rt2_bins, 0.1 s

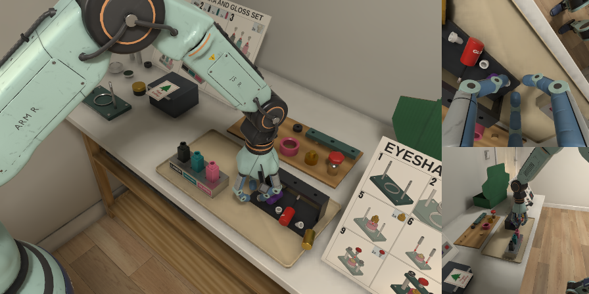R 506 -114 58, -1 0 -100, -39 92 0, 27, tips 0 -22 146, 19 11 146, -19 11 146. Base. Camera 50 -519 766, 48 55 -68, 76 -65 0

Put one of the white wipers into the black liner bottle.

0 128 128 122 128 128 128 214 128 129 127 126 127 127 131 126 127 128 128 128
